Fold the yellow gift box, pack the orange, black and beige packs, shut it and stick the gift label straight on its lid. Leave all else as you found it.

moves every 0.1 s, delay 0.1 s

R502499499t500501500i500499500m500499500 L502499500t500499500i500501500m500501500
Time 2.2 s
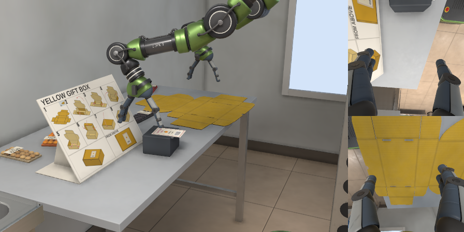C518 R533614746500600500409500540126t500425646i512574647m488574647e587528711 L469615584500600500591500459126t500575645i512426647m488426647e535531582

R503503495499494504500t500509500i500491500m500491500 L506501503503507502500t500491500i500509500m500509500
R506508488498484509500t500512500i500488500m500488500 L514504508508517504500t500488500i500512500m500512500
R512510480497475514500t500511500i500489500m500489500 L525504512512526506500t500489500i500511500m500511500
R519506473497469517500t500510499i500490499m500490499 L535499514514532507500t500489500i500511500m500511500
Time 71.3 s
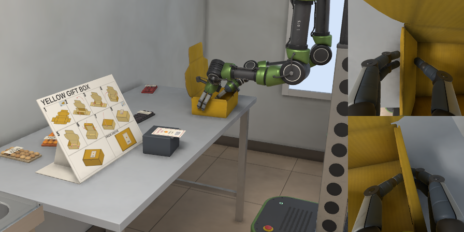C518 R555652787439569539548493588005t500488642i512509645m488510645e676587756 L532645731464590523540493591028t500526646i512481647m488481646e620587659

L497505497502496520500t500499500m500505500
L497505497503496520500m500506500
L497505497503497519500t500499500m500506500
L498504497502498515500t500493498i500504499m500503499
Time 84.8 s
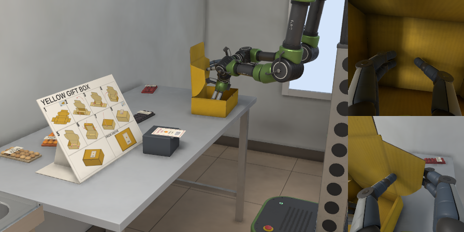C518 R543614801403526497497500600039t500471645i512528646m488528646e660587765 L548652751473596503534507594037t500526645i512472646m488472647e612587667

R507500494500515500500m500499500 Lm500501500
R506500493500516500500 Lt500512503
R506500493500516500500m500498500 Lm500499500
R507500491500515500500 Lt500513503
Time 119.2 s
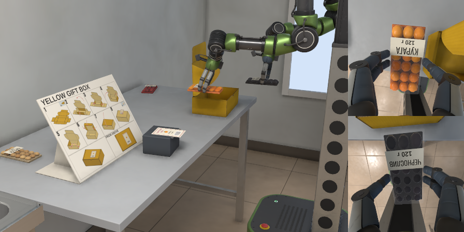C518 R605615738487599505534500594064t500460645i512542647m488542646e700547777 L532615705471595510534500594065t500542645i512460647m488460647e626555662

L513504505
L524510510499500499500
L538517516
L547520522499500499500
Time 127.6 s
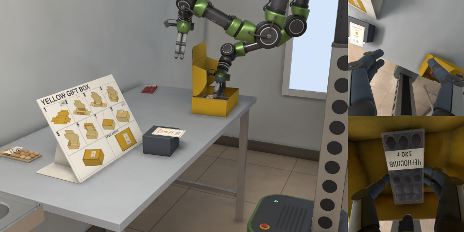C518 R552645760487599505536500593064t500460645i512542647m488542646e644554767 L504575692486599501505500600094t500556646i512446647m488446646e590552667

hold
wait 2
R501499500t500510499i500491499m500491500
Rt500503500i500497500m500497500
R501498500t500499500i500501500m500501500 L501499500
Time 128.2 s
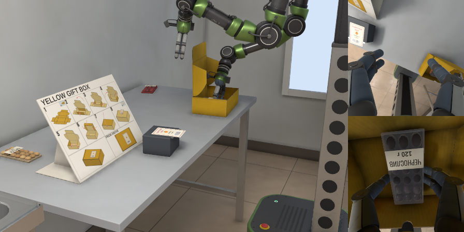C518 R552647760487599505536500593065t500459645i512542647m488542646e643554767 L504575692486599501505500600094t500556646i512446647m488446646e590552667

R501496500t500498500i500502500m500502500
R503486499t500497500i500503500m500503500
R505473498t500496500i500504500m500504500
R507460498t500487500i500511500m500511500
R509452498t500488500
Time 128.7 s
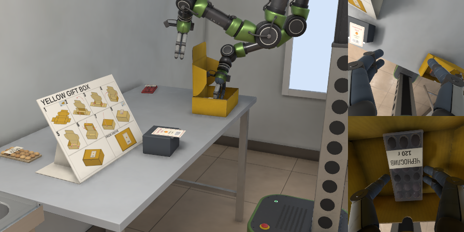C518 R552644760487599505536500593072t500456645i512545647m488545646e645554767 L503575692486599501505500600094t500556646i512446647m488446646e590552667

R514454500
R520460502
R532470507500501500500
R544478511500502500500
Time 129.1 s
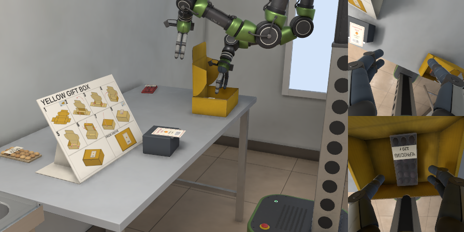C518 R556630760486599505536500593093t500444645i512554647m488554646e654555766 L504575692486599501505500600094t500556646i512446647m488446646e590552667

R558484516
R568486519500502500500
R574486520500503500500
R576486520
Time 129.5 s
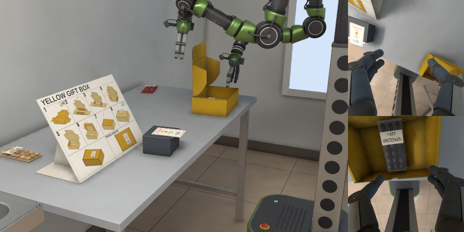C518 R572624764486599505537501593093t500444645i512555647m488555646e670555764 L504575692486599501505500600094t500556646i512446647m488446646e590552667

R573487520501503499500
R568488518
R558490515501502499500
R548492512500502499500
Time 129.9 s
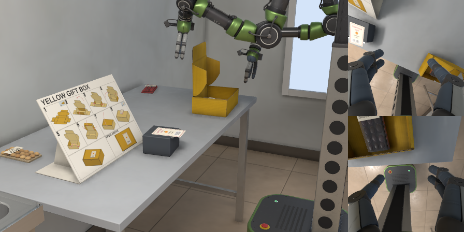C518 R595619771486599505540501592093t500444645i512555647m488555646e690551755 L504575692486599501505500600094t500556646i512446647m488446646e590552667

R532495508
hold
hold
hold
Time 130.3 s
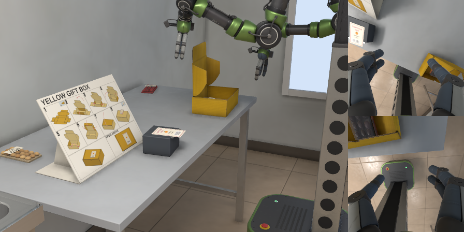C518 R607617774487599505542501591093t500444645i512555647m488555646e696547747 L504575692486599501505500600094t500556646i512446647m488446646e590552667

hold
hold
hold
B501503499
B502508498
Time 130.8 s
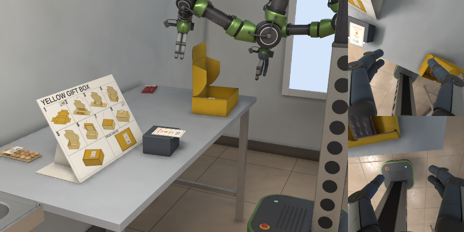C518 R607618774488599505542500591093t500444645i512555647m488555646e696547746 L504575692486599501505500600094t500556646i512446647m488446646e590552667

B503514496
B504519494
B505525492
B507531491
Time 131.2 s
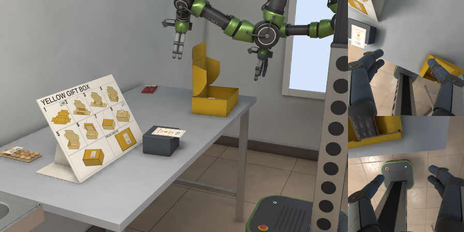C518 R605618771487599505543501590093t500444645i512555647m488555646e693547742 L501575690486599500506500600094t500556646i512446647m488446646e587552664

B508536489
B509540488
B510544486
B511548485
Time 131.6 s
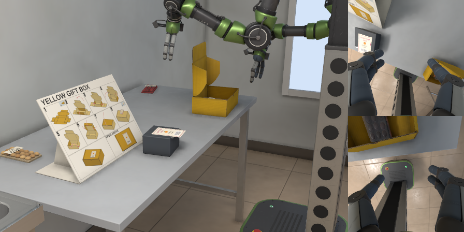C518 R598618760488599506546500589093t500444645i512555647m488555646e685547729 L491575682486599501509500600094t500556646i512446647m488446646e576552654

B512552483
B513556483
B514560482
B515562481
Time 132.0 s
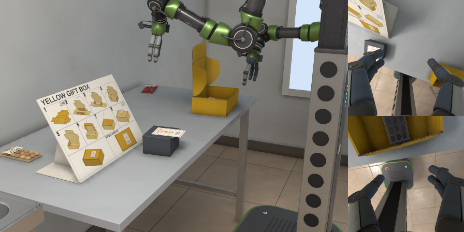C518 R587618745488599506550500587093t500444645i512555647m488555646e673547709 L476575673486599502514500599094t500556646i512446647m488446646e560552640

B515564479
B515566479
B516568479
B516569479
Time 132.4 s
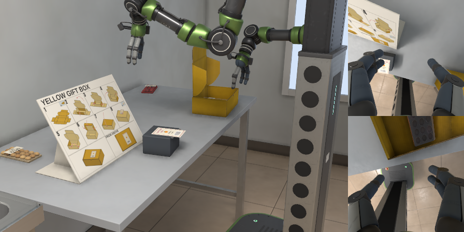C518 R572618727489599507555500584093t500444645i512555647m488555646e655547686 L457575661486599503520500598094t500556646i512446647m488446646e539552624

B516570478
B516570478
B517569478
B516568479
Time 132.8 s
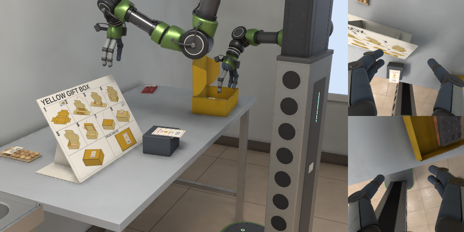C518 R554618708489599508560500580093t500444645i512555647m488555646e635547663 L435575650486599504526500596094t500556646i512446647m488446646e515552608

B516567479
B515566480
B515563480
B514561481
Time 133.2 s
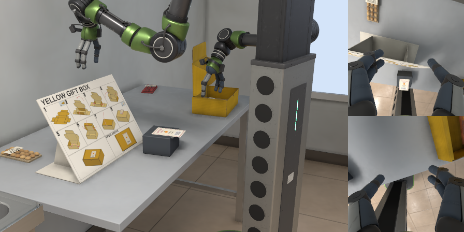C518 R536618692490599509565500576093t500444645i512555647m488555646e614547641 L414575641487599504532500595094t500556646i512446647m488446646e490552594

B513558482
B512554484
B512550485
B511546485
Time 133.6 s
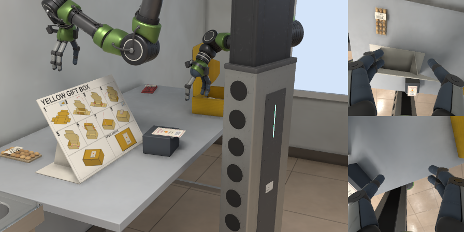C518 R519617678490599509569500572093t500444645i512555647m488555646e595547623 L395575634487599505537500593094t500556646i512446647m488446646e469552583

B510542486
B508537488
B507532491
B506527492
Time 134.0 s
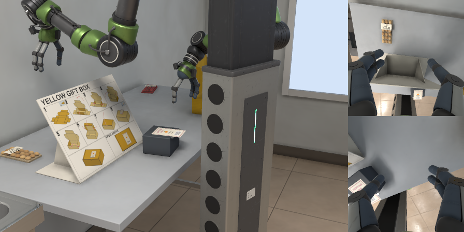C518 R507618669491599510572500570093t500444645i512555647m488555646e580547611 L380575630487599506541500591094t500556646i512446647m488446646e453552575

B505522493
B503516495
B502510497
B501505498
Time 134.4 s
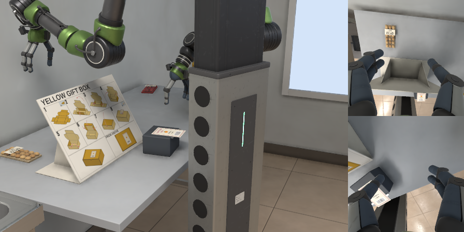C518 R500617664491599510573500568093t500444645i512555647m488555646e572547604 L373575627487599506543500590094t500556646i512446647m488446646e444552572

hold
hold
hold
hold
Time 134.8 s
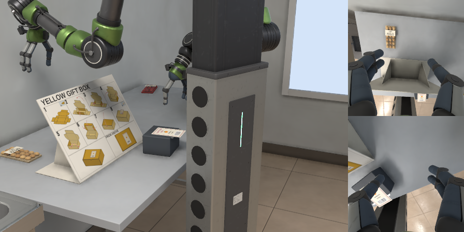C518 R500618663491599510573500568093t500444645i512555647m488555646e571547604 L372575628487599506543500590094t500556646i512446647m488446646e443552571

hold
L496512494
L493525490501500500500
L489542484
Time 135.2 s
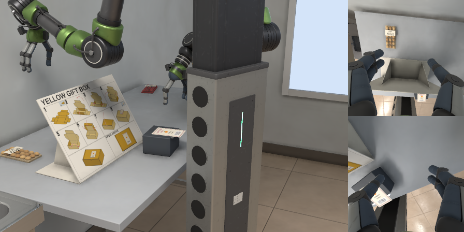C518 R499618663491599510573500568093t500444645i512555647m488555646e571547604 L372576627487599506543500590094t500556646i512446647m488446646e443552571

L486553480502500501500
L482563475
L479570473502499502500
L478574471
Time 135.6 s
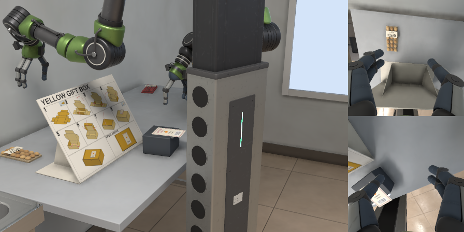C518 R500618663491599510573500568093t500444645i512555647m488555646e571547604 L368591622487599507543499590094t500556646i512446647m488446646e445553568

L478575471501499503500
L480570473
L483564476500499503500
L486552480
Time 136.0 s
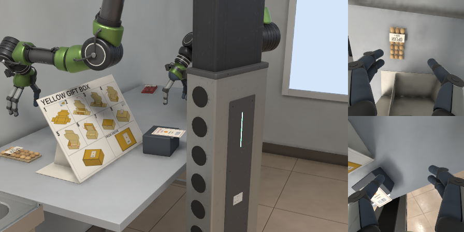C518 R499618663491599510573500568093t500444645i512555647m488555646e571547604 L360615613485599509542498591094t500556646i512446647m488446646e443553567

L489541483499499502500
L493526488
hold
L500504497500499501500
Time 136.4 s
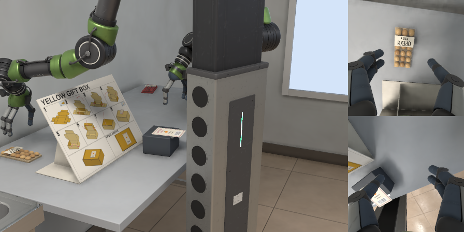C518 R499618663491599510573500568093t500444645i512555647m488555646e571547604 L356629607484598508542499591094t500556646i512446647m488446646e438552566

hold
L501499500
hold
L501501500t500496500i500504500m500505500
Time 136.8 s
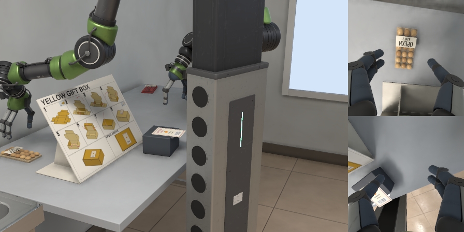C518 R500618663491599510573500568093t500444645i512555647m488555646e571547604 L355631607483598508541500591094t500556646i512446647m488446646e438552566

L501508500500501500500t500495500i500505500m500506500
L500518500i500505500m500506500
L500528500t500495500i500505500m500506500
L500535500500501500500t500495500i500505500m500506500
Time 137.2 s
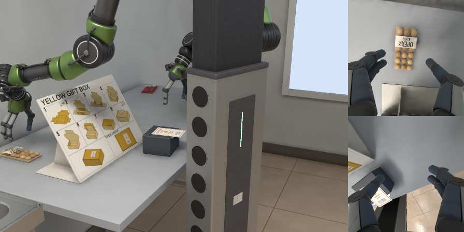C518 R499618663491599510573500568093t500444645i512555647m488555646e571547604 L355634607483598508542500591084t500552646i512450646m488451646e437551567

L501539500500501500500t500495500i500505500m500506500
L501539499t500495500i500505500m500505500
L501536499t500495500i500505500m500505500
L501530499t500495500i500505500m500505500
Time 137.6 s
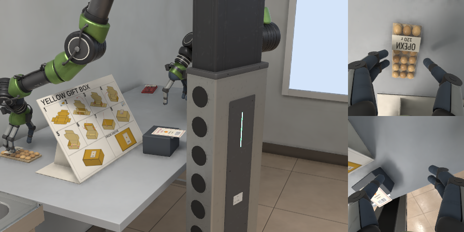C518 R499618663491599510573500568093t500444645i512555647m488555646e571547604 L355646607483598508542500591072t500546646i512456646m488458646e431549568

L501520499t500495500i500505500m500505500
Lt500499500i500505500m500500501
Lt500497500i500502500m500502500
Lt500491499i500505500m500507500
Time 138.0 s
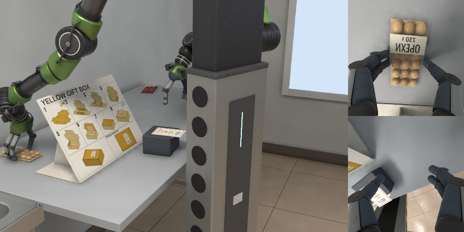C518 R499618663491599510573500568093t500444645i512555647m488555646e571547604 L355653607483598508542500591067t500544646i512459646m488459646e424546570

Lt500486498i500509499m500511499
Lt500485498i500510499
Li500512499m500513499
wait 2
L502487500
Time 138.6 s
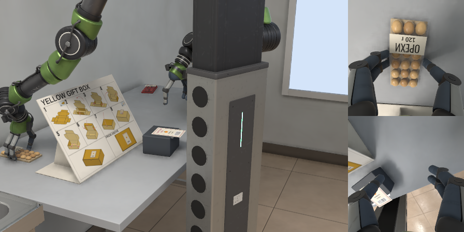C518 R500618663491599510573500568093t500444645i512555647m488555646e571547604 L355653607483598508542500591065t500542645i512460646m488460646e423545570

L502471501
L503452502
L507439503
L516430506500501498500
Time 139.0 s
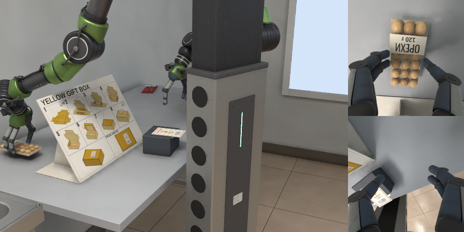C518 R499618663491599510573500568093t500444645i512555647m488555646e571547604 L355644607483598508542500591065t500542645i512460647m488460647e430548568

L524424509499500497500
L532422512499500496500
L536421513499500496500
L540422514499500495500
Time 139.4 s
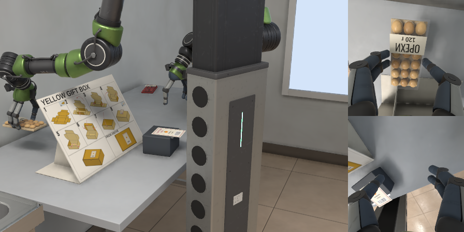C518 R500618663491599510573500568093t500444645i512555647m488555646e571547604 L362621610486599508543499590065t500542645i512460647m488460647e443553566

L543423514498500495500
L547425514498501495500
L552428513
L559436511499502497500
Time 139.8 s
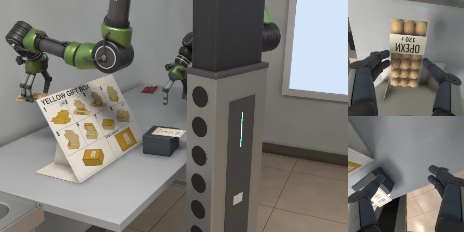C518 R499618663491599510573500568093t500444645i512555647m488555646e571547604 L375597615490599506543499590065t500542645i512460647m488460647e452555565

L567445509499503498500
L575456505499504499500
L581466502498506499500
L586476499498507499500
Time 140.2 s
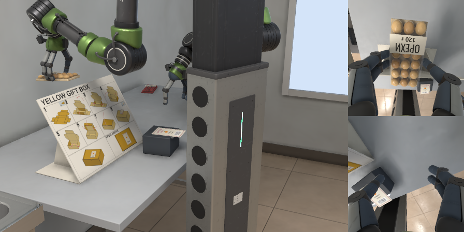C518 R499618663491599510573500568093t500444645i512555647m488555646e571547604 L393581618492600505545499589065t500542645i512460647m488460647e462556562

L588485497498508499500
L588495495498509499500
L586505494497509498500
L581519492498509497500
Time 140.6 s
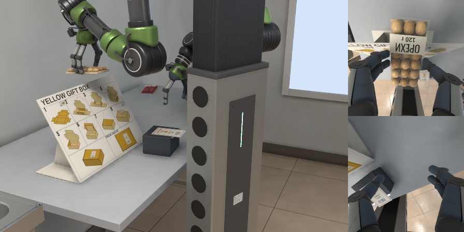C518 R500618663491599510573500568093t500444645i512555647m488555646e571547604 L423575617492600503553502585065t500542645i512460647m488460647e476555551

L574533491498508496500
L565545491499507495500
L555551492499506495500
L544550493499504495500
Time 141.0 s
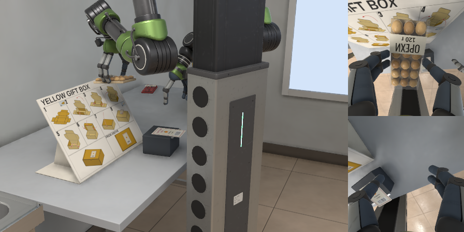C518 R500617663491599510573500568093t500444645i512555647m488555646e571547604 L447585615496600501560502580065t500542645i512460647m488460647e484550532

L534543494500503496500
L522530496
L512516498
hold
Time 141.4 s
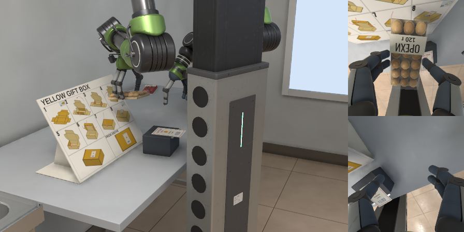C518 R500617663491599510573500568093t500444645i512555647m488555646e571547604 L457598613500600500563500578065t500542645i512460647m488460647e484546522

hold
hold
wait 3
B500499500
B499495502
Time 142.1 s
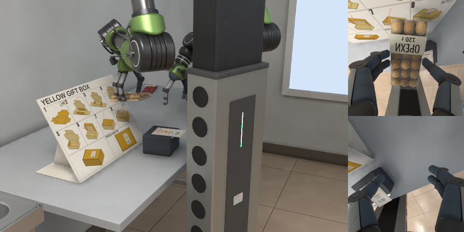C518 R500617663491599510573500568093t500444645i512555647m488555646e571547604 L458599613500600501563500578065t500542645i512460647m488460647e483546521

B498489504
B498483506
B497477507
B496471509
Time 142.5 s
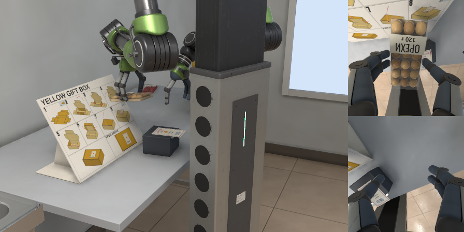C518 R502617665491599510573500569093t500444645i512555647m488555646e574547607 L460599614500600501562499578065t500542645i512460647m488460647e487546523

B495466511
B495461512
B495457514
B494452516
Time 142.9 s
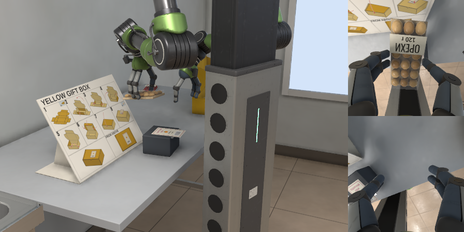C518 R511617673490599510571500571093t500444645i512555647m488555646e585547616 L471599621500600501560499580065t500542645i512460647m488460647e501546530

B493448517
B493444518
B493441519
B492437520
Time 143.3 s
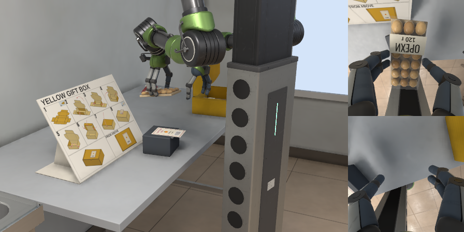C518 R524617685490599509567500574093t500444645i512555647m488555646e601547633 L487599631500600501555499583065t500542645i512460647m488460647e521546542

B492434521
B492432522
B491431523
B491429523
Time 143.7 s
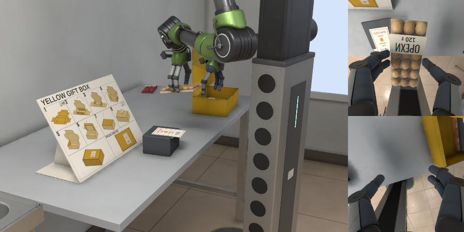C518 R540617702489599508562500578093t500444645i512555647m488555646e620547654 L506599646500600501550499586065t500542645i512460647m488460647e546546559

B491428523
B492428524
B491428524
B491429523
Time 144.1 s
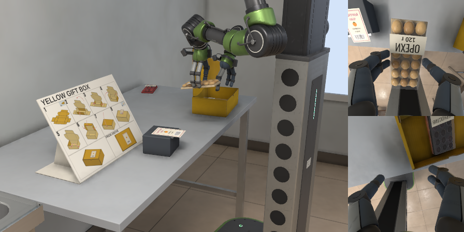C518 R557617722489599508557500582093t500444645i512555647m488555646e639547679 L527599663500600501544500590065t500542645i512460647m488460647e572546579

B491430523
B492431522
B492433522
B492436521
